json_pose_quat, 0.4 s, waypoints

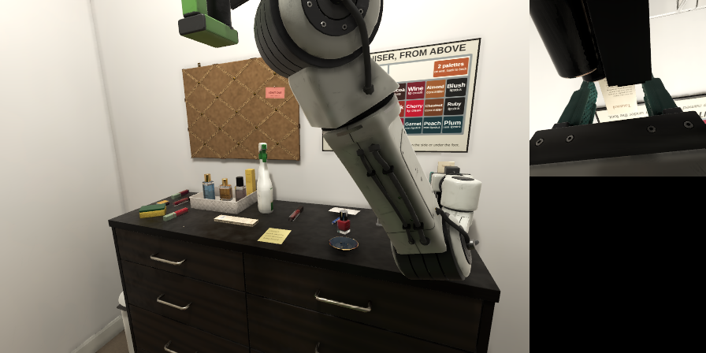R 1012 -242 148, 100 0 -5, 0 100 0, 59. Base. Camera 16 -87 361, 88 43 -22, 43 -90 -5
{"arm": {"position": [1.012, -0.242, 0.148], "rotation": [0.689, -0.002, 0.725, -0.001], "gripper": 0.059}, "base": [0.000, 0.000, 0.000]}

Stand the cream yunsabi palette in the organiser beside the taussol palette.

{"arm": {"position": [0.967, -0.220, 0.181], "rotation": [0.669, -0.053, 0.740, 0.042], "gripper": 0.063}}
